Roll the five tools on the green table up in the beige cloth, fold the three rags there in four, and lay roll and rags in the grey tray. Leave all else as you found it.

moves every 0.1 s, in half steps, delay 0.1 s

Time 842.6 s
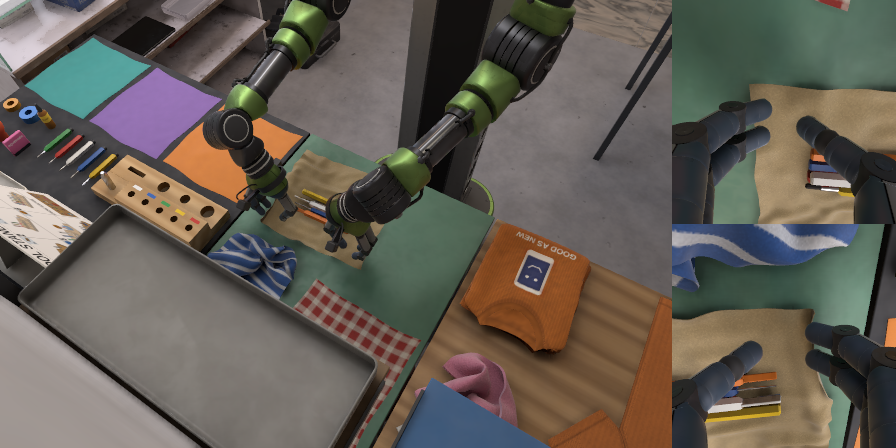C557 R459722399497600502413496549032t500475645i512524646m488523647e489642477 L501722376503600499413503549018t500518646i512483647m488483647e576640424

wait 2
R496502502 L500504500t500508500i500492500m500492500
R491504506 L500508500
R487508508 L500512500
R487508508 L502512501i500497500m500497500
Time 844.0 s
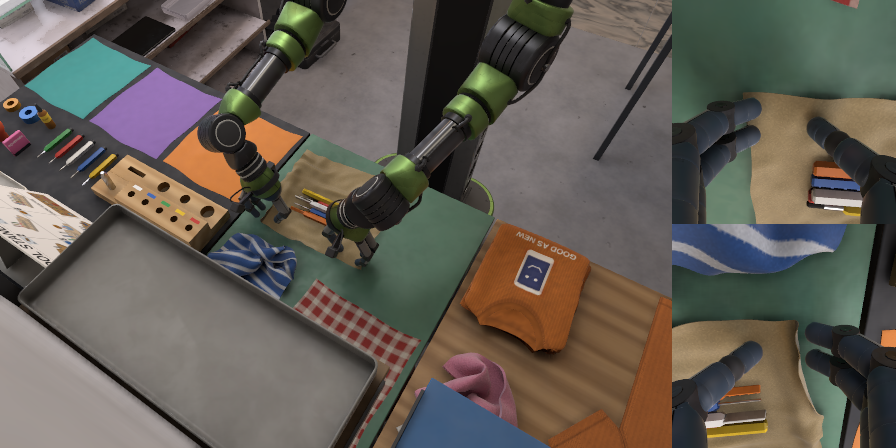C557 R455727400498600502413497549032t500475645i512524646m488523647e487641475 L501728376503600499413504549034t500526646i512475647m488475647e573639422

R502514501 L502510501
R502516501 L502510501
L503512500t500501500
hold
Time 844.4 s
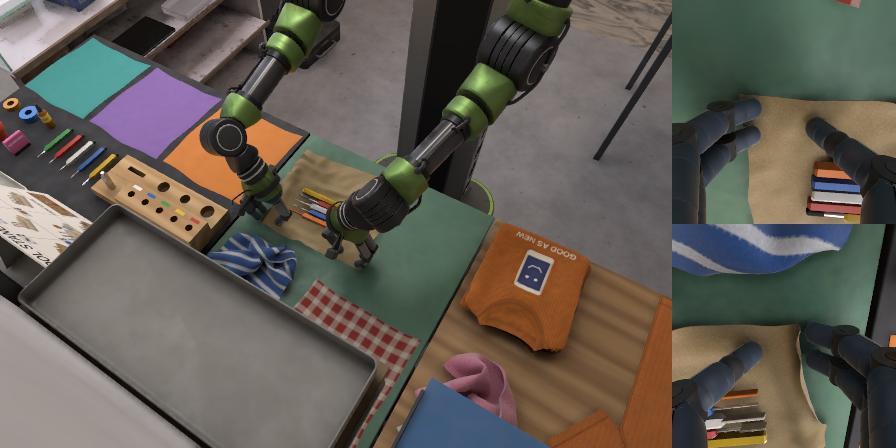C557 R455730400498600502413497549031t500475645i512524646m488523647e486640474 L501729376503600499413503549033t500525645i512475647m488475647e573638421

L504510501500500497500
Rt500499501 Lt500502501
hold
Lt500503501
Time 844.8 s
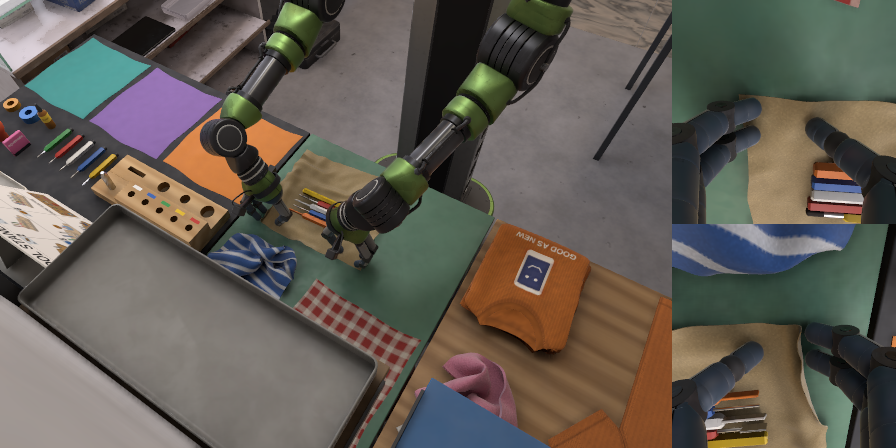C557 R455730400498600501413498549031t500476645i512524646m488523647e486640474 L501730376503600499413503549033t500525645i512475647m488475647e572638421

hold
Lt500503502
Rt500498502
Lt500504502
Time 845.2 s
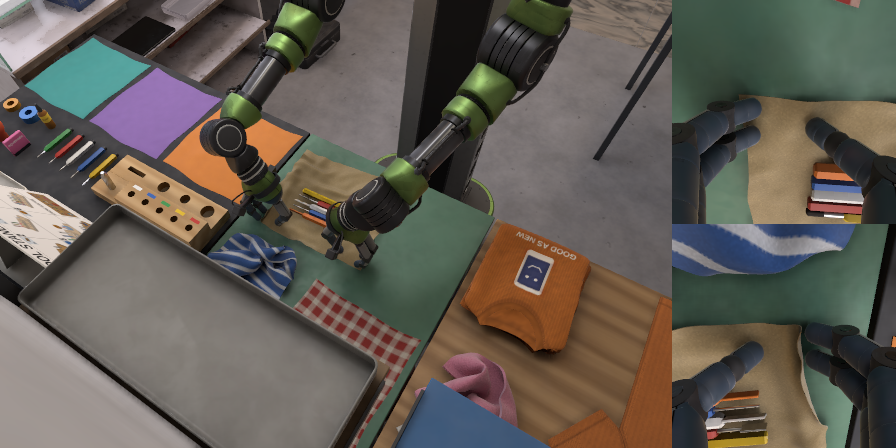C557 R455730400498600501413498549031t500476645i512524646m488523647e486640474 L501729376503600499413503549033t500525645i512475647m488475647e572638421

Rt500504501i500495500m500495500 Lt500497501i500505500m500505500
R503508500t500505500 L502510501t500496500
R504508501t500506500m500494500 L500510503i500505500m500505500
R506508499t500506500i500495500m500494500 L498510503t500495500i500505500m500505500
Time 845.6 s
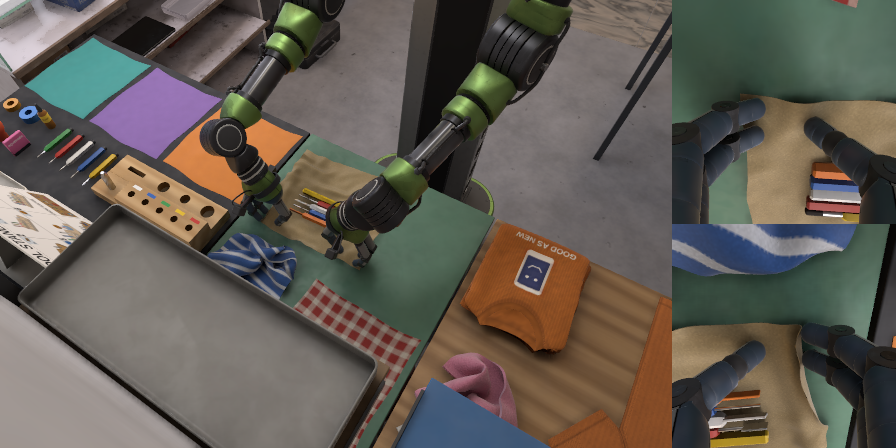C557 R456729400498600501413498549024t500479646i512520646m488519647e486640474 L500729376502600499413502549026t500523645i512479647m488479647e572638421

R504508501t500505500i500495500m500494500 L498510503i500505500m500505500
R504508501t500505500i500495500m500494500 L499510504t500496501i500505500m500505500
R504508501t500505500i500495500m500494500 L499510504t500497501i500505500m500505500
R506508499t500505500i500495500m500494500 L499510504t500497501i500505500m500505500
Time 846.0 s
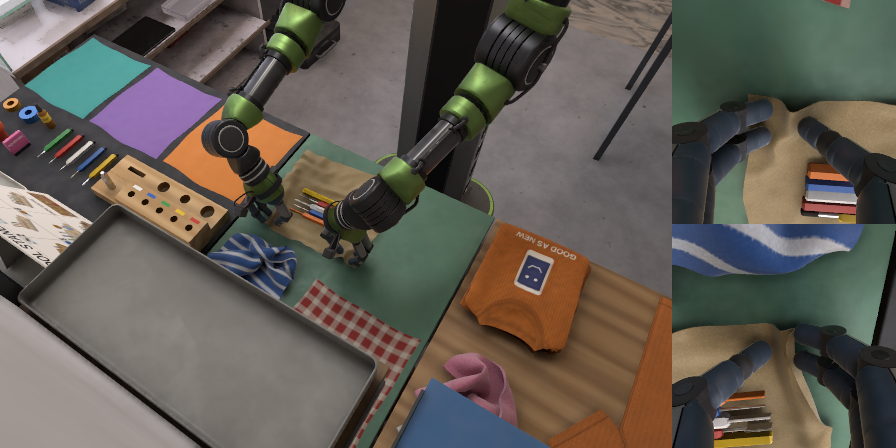C557 R457730399498600501413498549013t500483645i512515647m488513647e486640474 L499729376503600499413503549016t500518645i512485647m488484647e571638421

R506506499t500505500i500495500m500494500 L499510504t500496500i500505500m500505500
R506506499t500505500i500495500m500494500 L499510504t500496501i500505500m500505500
R504506501t500504500i500495500m500494499 L499510504i500505500m500505500
R507506500t500504500i500495500m500494500 L498510506t500497501i500505500m500505500
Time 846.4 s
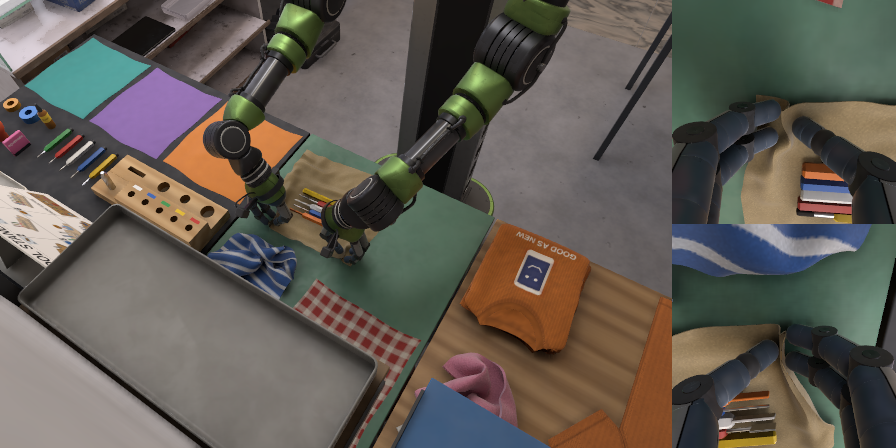C557 R457730399498600501413498549002t500488645i512509647m488506647e486640474 L498729377503600499413503549006t500513645i512490646m488490647e571637421

Rt500504501i500495500m500494500 L499510504t500496500i500505500m500505500
Ri500495500 Lt500496500i500505500m500505500
Rt500505500i500494500 Li500505500m500505500
R503508502t500506500i500495500 Lt500498500i500500499m500505500
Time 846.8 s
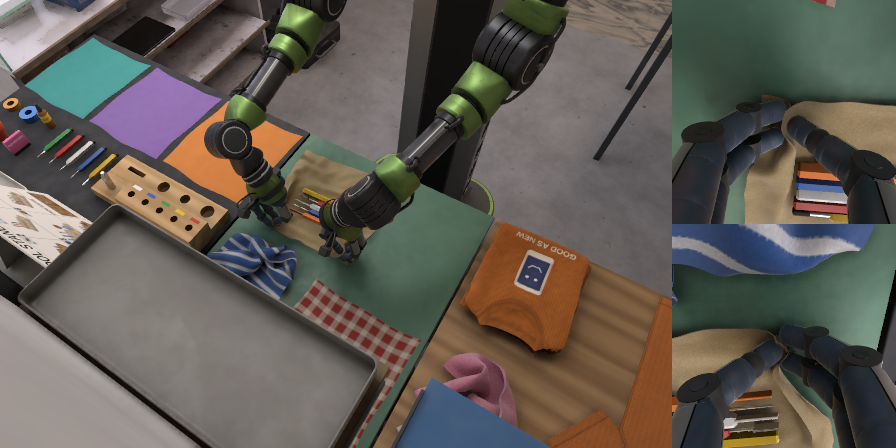C557 R458729398498600501413497549000t500491646i512505647m488504648e486640474 L497729377503600499413503549000t500511645i512494647m488494647e570637421

Rt500504499i500497499m500495498 Lt500501500i500499500m500506500
Rt500510496i500492496m500490496 Lt500495498i500505498m500505498
Rt500515492i500487493m500486493 Lt500489496i500510497m500507496
Rt500518491i500485493m500484492 Lt500485493i500513495m500510494
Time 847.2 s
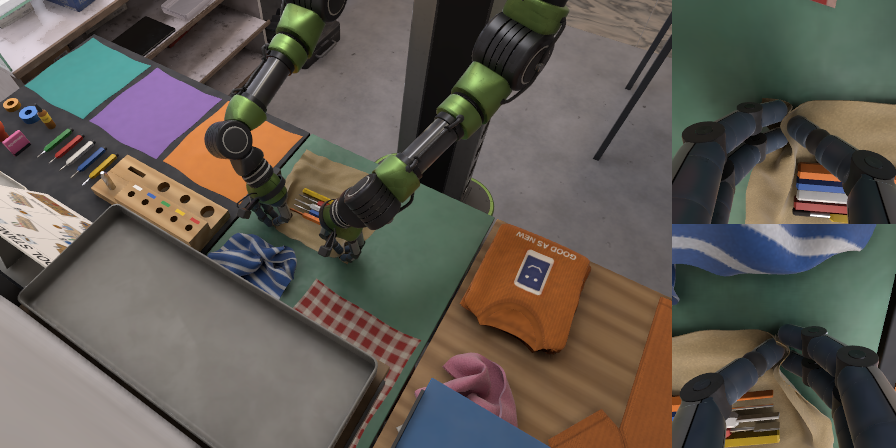C557 R458729398498600501413497549000t500492646i512504647m488504648e486640474 L497729377503600499413503549000t500510645i512495646m488497647e570637420

hold
hold
hold
R502502504496500502500 L505502504496500502500
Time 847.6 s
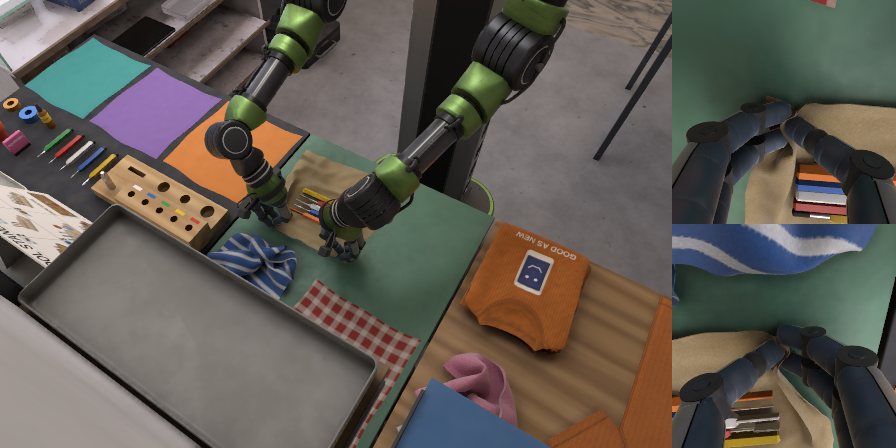C557 R458729398498600501413497549000t500492646i512504647m488503648e487640474 L497730377503600498413504549000t500509644i512496646m488497646e570637421

R504494505492500504500 L504494505491500506500
R505488506488500506500 L505488506487500508500
R507482508487500508500 L504482508487500508500
R507480510486500509500 L506480509487500508500
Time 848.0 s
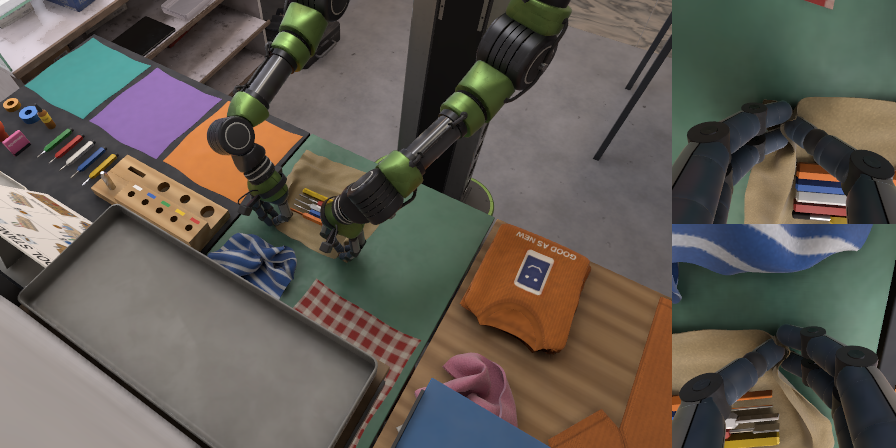C557 R458728399495600496413498549000t500492646i512504647m488503648e490642479 L498728378500600493413504549000t500509644i512497646m488497646e575640425

R507482510486500509500 L506480509487500508500
R507482510483500510500 L507484510483500510500
R507484510479500511500 L507484510479500511500
R509486514478500513500 L509486514478500513500
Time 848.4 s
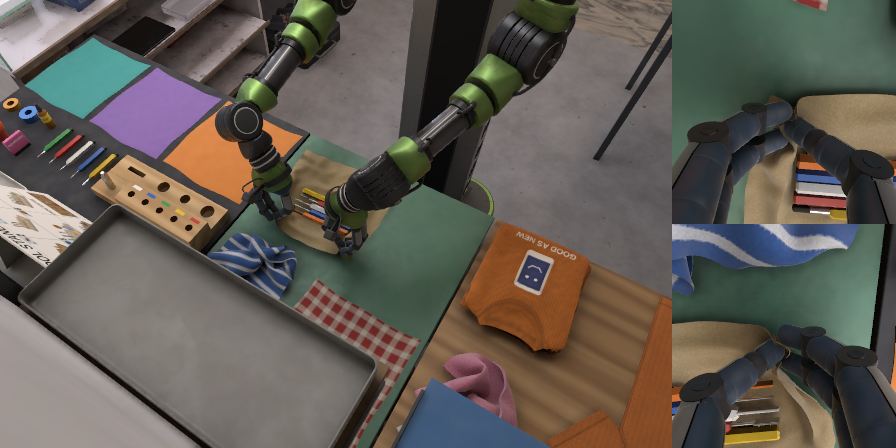C557 R459725400489598486413498549000t500492646i512504647m488503648e494644486 L498725379495598483413504549000t500509644i512497646m488497646e581642431

R511488518476500515500 L510486517476500515500
R513488520475500513500 L513488520476500515500
R513490522476500512500 L513490520475500513500
R511492521476500512500 L513492520475500513500
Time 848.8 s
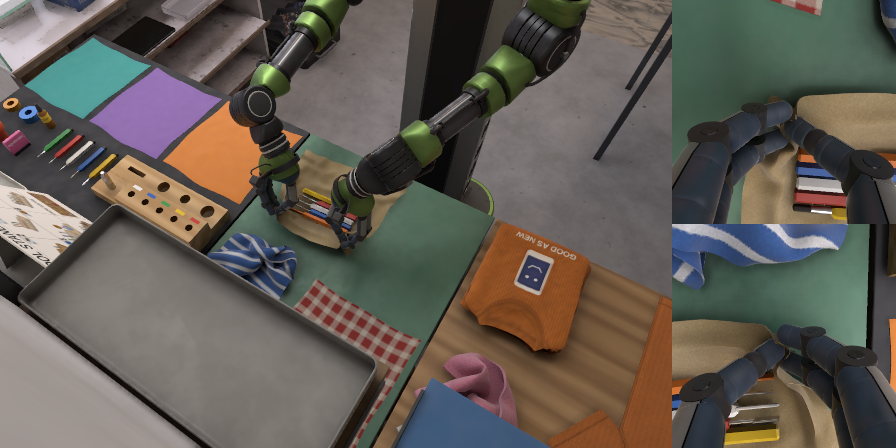C557 R461723402482595474413498549000t500492646i512504647m488503648e499645494 L500723381488595471412503548000t500509644i512497646m488497646e588644437

R511494521478500513500 L511494521475500513500
R511496521476500515500 L513496522478500513500
R513496522476500515500 L513498522478500513500
R515498524476500515500 L513498522478500513500
